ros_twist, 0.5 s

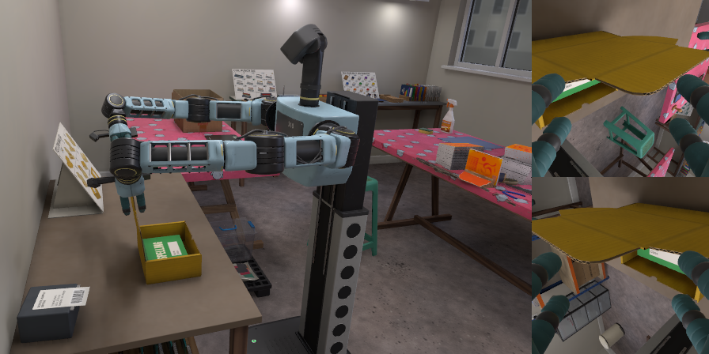R 606 -136 290, -9 74 -67, -7 -67 -74, 81, tips 18 -49 131, 19 48 131, -19 49 131, -19 -49 131. L 617 130 295, -9 -74 -67, 6 -67 74, 78, tips 19 47 131, 19 -47 131, -19 -47 131, -19 47 131. Base. Camera 703 1200 729, -37 -86 -34, -93 37 6

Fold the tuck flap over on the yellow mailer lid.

right_twist: {linear: {x: 0.003, y: 0.001, z: 0.001}, angular: {x: 0.00, y: 0.00, z: 0.00}}
right_gripper: {position: 0.082}
right_thumb: {thumb_x: 0.000, thumb_y: 0.000, thumb_z: 0.000}
right_index: {index_x: 0.000, index_y: 0.000, index_z: 0.000}
right_middle: {middle_x: 0.000, middle_y: 0.000, middle_z: 0.000}
right_ring: {ring_x: 0.000, ring_y: 0.000, ring_z: 0.000}
left_twist: {linear: {x: 0.000, y: 0.000, z: 0.000}, angular: {x: 0.00, y: 0.00, z: 0.00}}
left_gripper: {position: 0.079}
left_thumb: {thumb_x: 0.000, thumb_y: 0.000, thumb_z: 0.000}
left_index: {index_x: 0.000, index_y: 0.000, index_z: 0.000}
left_middle: {middle_x: 0.000, middle_y: 0.000, middle_z: 0.000}
left_ring: {ring_x: 0.000, ring_y: 0.000, ring_z: 0.000}
cmd_vel: {linear: {x: 0.000, y: 0.000}, angular: {z: 0.000}}
